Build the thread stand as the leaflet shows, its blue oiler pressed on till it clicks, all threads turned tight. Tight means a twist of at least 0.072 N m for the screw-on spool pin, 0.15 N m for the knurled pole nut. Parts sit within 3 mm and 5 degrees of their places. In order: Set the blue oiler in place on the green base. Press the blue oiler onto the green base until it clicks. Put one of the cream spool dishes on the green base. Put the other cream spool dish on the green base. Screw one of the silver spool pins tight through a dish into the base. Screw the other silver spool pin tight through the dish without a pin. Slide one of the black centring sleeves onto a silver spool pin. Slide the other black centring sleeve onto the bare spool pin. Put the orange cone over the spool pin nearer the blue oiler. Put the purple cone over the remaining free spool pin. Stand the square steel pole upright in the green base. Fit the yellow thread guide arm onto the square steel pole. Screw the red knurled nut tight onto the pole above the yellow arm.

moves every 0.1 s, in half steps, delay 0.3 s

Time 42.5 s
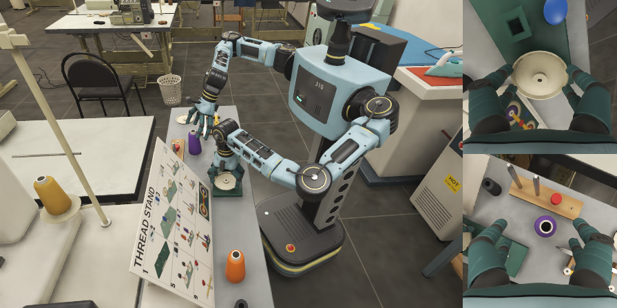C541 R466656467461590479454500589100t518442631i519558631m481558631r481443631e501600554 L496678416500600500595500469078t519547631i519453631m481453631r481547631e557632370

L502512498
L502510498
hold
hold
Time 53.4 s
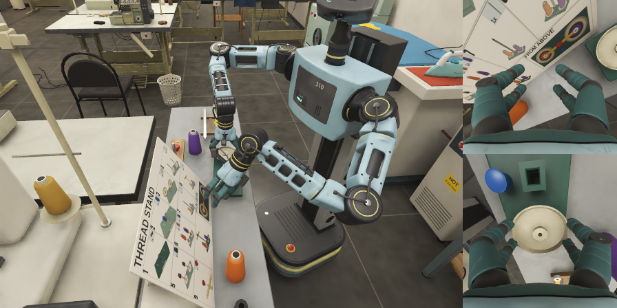C541 R495677454499600500400499505077t518454631i519547631m481547631r481453631e490605528 L490656379454588489551537578046t519531631i519469631m481469631r481531631e580632351

R502512502
R502512502
R502512500
R502510500
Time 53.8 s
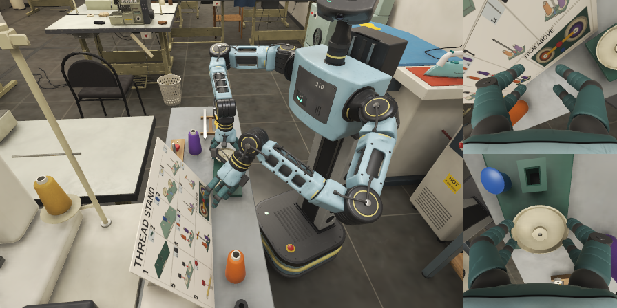C541 R495679454499600500400499505077t518454631i519547631m481547631r481453631e490605528 L490656379454588489551537578046t519531631i519469631m481469631r481531631e580632351

hold
R500502502
hold
hold
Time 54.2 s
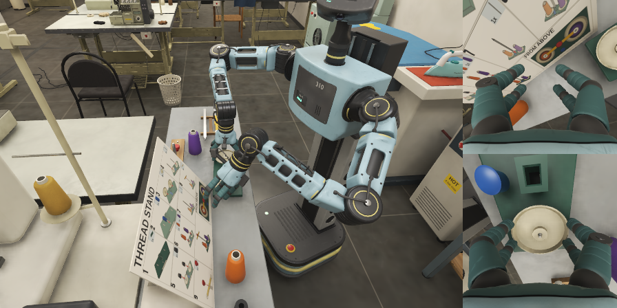C541 R495681454499600500400499505077t518454631i519547631m481547631r481453631e490606528 L490656379454588489551537578046t519531631i519469631m481469631r481531631e580632351

R502500500
Rt500506500i500488500m500490500r500511500
Rt500502500i500496500m500497500r500504500
Rt500499500i500501500m500501500r500499500
Rt500497500i500503500m500503500r500497500
Rt500495500i500505500m500505500r500495500
Rt500488500i500511500m500511500r500489500
Rt500490500i500508500m500509500
Rt500494500m500506500r500493500
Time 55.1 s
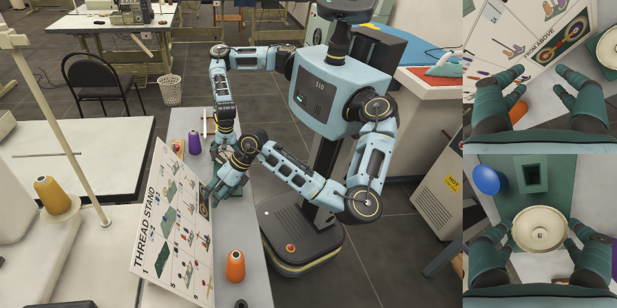C541 R495681454499600500400499505086t518450631i519551631m481551631r481449631e490607528 L490656379454588489551537578046t519531631i519469631m481469631r481531631e580632351

Rt500499500i500501500
hold
R502498502
hold
Rr500501500
